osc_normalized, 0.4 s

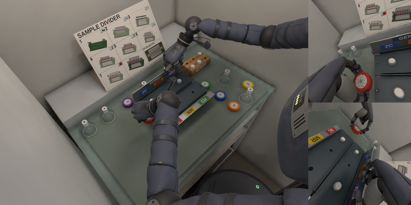R 535 -322 148, 11 -6 -99, 43 90 0, 23, tips 17 20 106, 17 73 107, 6 43 74, -10 40 66, -21 39 59. L 543 -45 136, 0 -14 -99, -100 -5 0, 50, tips 15 -14 125, 24 -78 125, 6 -78 125, -10 -41 57, -21 -41 52. Base. Camera 294 348 836, 29 -53 -80, -91 -40 -6

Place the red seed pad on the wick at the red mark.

[0.000, 0.000, 0.000, 0.000, 0.000, 0.000, 0.52, 0.000, 0.000, 0.000, 0.000, 0.000, 0.000, 0.000, 0.000, 0.000, 0.000, 0.000, 0.000, 0.000, 0.000, 0.000, 0.021, -0.143, 0.070, 0.009, -0.002, -0.458, 0.27, 0.000, 0.000, 0.000, 0.000, 0.000, 0.000, 0.000, 0.000, 0.000, -0.006, -0.005, -0.004, 0.000, 0.000, 0.000, 0.000, 0.000, 0.000]
